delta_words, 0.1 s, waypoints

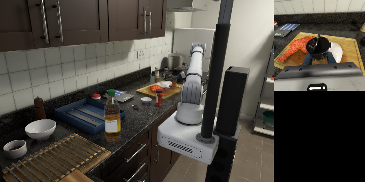R 342 470 1692, -81 49 32, 37 0 93, 42. Base. Camera 1498, 1 33 94, 100 -2 0

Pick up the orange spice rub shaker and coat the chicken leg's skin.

R left 10 up 69 near 1 tipnear 14 cw 9 tipleft 9 close 8 B500500500
